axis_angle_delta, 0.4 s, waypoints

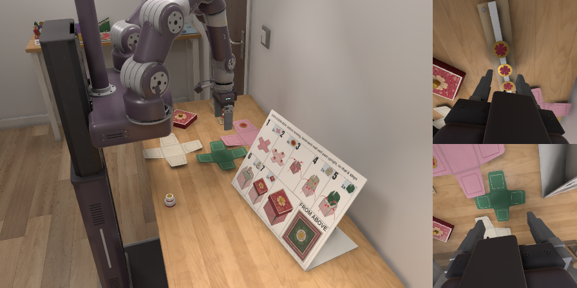R 343 -17 176, -1 0 -100, 0 -100 0, 94. L 454 325 67, 0 0 -100, 91 -40 0, 52. Base. Camera -44 -1127 835, 26 80 -55, 95 -31 -1

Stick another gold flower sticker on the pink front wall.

right position: 0.0 0.0 0.0
left position: -0.1 -0.1 -4.0; rotation: -0.44 -0.90 -0.02 0.5
base: 0.0 0.0 0.0
